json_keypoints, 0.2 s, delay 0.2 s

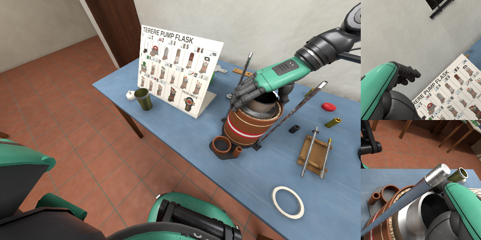R 476 -96 161, -1 2 -100, -37 93 2, 96, tips 16 -22 117, 20 119 115, 4 118 119, -13 114 118, -28 111 97. L 431 371 471, 30 -21 -93, -76 54 -36, 96, tips 15 12 123, 21 -106 124, 4 -106 125, -13 -107 122, -28 -104 102. Base. Head 19 41. Camera 178 27 449, 54 24 -81, 31 -95 -8
{"right": {"points": [477.6, -97.7, 280.6, 497.8, -149.4, 159.5, 454.6, -41.8, 161.8], "thumb": [16.2, -21.8, 117.3], "index": [20.2, 118.9, 114.9], "middle": [3.8, 117.7, 118.9], "ring": [-12.9, 114.2, 117.5], "little": [-27.8, 110.6, 97.1]}, "left": {"points": [395.4, 395.6, 582.9, 386.9, 402.2, 450.1, 475.0, 339.5, 491.9], "thumb": [15.1, 12.0, 123.1], "index": [21.1, -105.7, 124.2], "middle": [4.0, -106.2, 125.3], "ring": [-12.5, -106.9, 121.5], "little": [-28.1, -104.4, 102.2]}, "base": [0.0, 0.0, 0.000], "head": [0.330, 0.721]}

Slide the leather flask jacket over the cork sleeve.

{"right": {"points": [477.4, -97.7, 281.3, 497.2, -149.6, 160.2, 454.0, -42.0, 162.5], "thumb": [17.4, -21.7, 117.4], "index": [20.2, 118.8, 115.9], "middle": [3.7, 116.7, 119.0], "ring": [-12.8, 113.0, 117.7]}, "left": {"points": [396.0, 395.5, 583.0, 387.4, 402.1, 450.1, 475.6, 339.4, 492.0]}, "base": [0.1, 0.0, 0.000]}
